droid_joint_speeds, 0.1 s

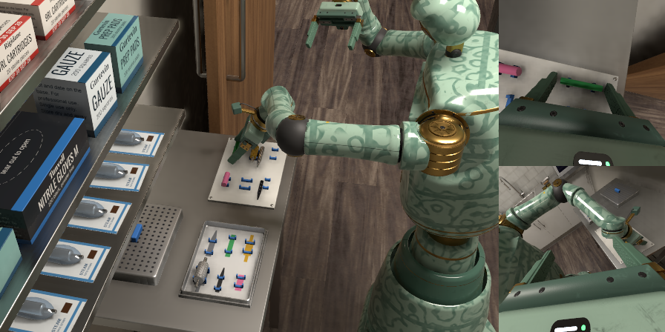R joints 67 34 -16 123 -108 106 -28, 407 -93 324, 4 88 -48, 96 -16 -21, 110. L joints 99 12 -109 84 -148 81 70, 625 48 19, 56 7 -83, 14 -99 1, 89. Torso joints 271. Camera 116 1461 1189, 24 -73 -63, -95 -32 0

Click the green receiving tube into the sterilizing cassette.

[0.00, 0.00, 0.00, 0.00, 0.00, 0.00, -0.01, 0.00, 0.00, 0.01, 0.00, -0.02, 0.03, -0.01, -0.04, 0.55, 0.000]
